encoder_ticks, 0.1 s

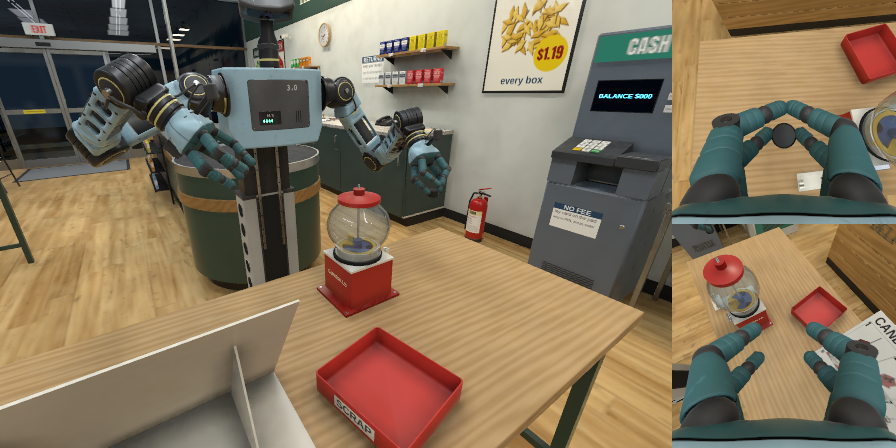R joints 33 63 -14 105 100 -77 54, 514 -260 386, 36 64 -68, 87 -49 0, 46, tips 19 -31 131, 19 31 131, -19 31 131, -19 -31 131. L joints 7 32 -3 126 -152 84 -76, 523 267 273, 67 -8 -74, -13 -99 -1, 0, tips 19 9 126, 19 -4 125, -19 -20 131, -19 20 131. Torso joints 772. Base. Camera 1100 -418 519, -78 49 -38, 53 85 -1
2418,2768,1888,3241,3187,1173,2667,46,19,-31,131,19,31,131,-19,31,131,-19,-31,131,2132,2412,2010,3476,320,3003,1189,0,19,9,126,19,-4,125,-19,-20,131,-19,20,131,772,0,0,2048

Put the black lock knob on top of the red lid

2416,2768,1888,3241,3187,1174,2666,46,19,-31,131,19,31,131,-19,31,131,-19,-31,131,2248,2414,1913,3513,323,3101,1267,0,19,6,125,19,0,123,-19,3,121,-19,-2,121,773,0,0,2048
